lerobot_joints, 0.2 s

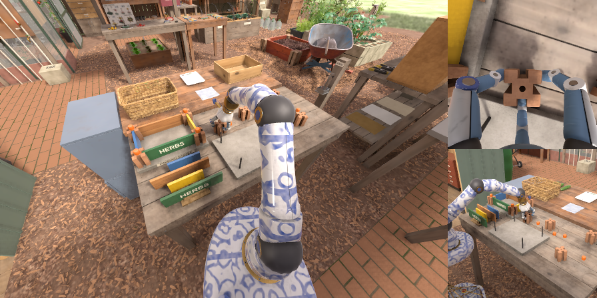R joints 2 42 13 76 7 43 79, 686 122 60, 30 27 -92, 24 -95 -20, 52, tips 0 -38 146, 31 22 146, -23 12 144. Torso joints 483. Base. Camera 17 146 643, 64 -5 -77, -7 -100 0
{"j1.pos": 2.4, "j2.pos": 42.3, "j3.pos": 13.0, "j4.pos": 76.5, "j5.pos": 7.4, "j6.pos": 42.8, "j7.pos": 79.1, "grip.pos": 37, "thumb_x.pos": 0.0, "thumb_y.pos": -38.2, "thumb_z.pos": 146.1, "index_x.pos": 31.4, "index_y.pos": 21.7, "index_z.pos": 146.1, "middle_x.pos": -22.8, "middle_y.pos": 12.5, "middle_z.pos": 143.5, "t1.pos": 483.3, "forward.pos": 0.0, "left.pos": 0.0, "turn_left.pos": 0.0}

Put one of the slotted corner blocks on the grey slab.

{"j1.pos": 2.4, "j2.pos": 40.9, "j3.pos": 13.0, "j4.pos": 76.0, "j5.pos": 7.6, "j6.pos": 44.7, "j7.pos": 79.4, "grip.pos": 26, "thumb_x.pos": 0.0, "thumb_y.pos": -14.8, "thumb_z.pos": 138.5, "index_x.pos": 7.4, "index_y.pos": -2.3, "index_z.pos": 133.1, "middle_x.pos": -10.0, "middle_y.pos": 6.2, "middle_z.pos": 138.1, "t1.pos": 483.4, "forward.pos": 0.0, "left.pos": 0.0, "turn_left.pos": 0.0}
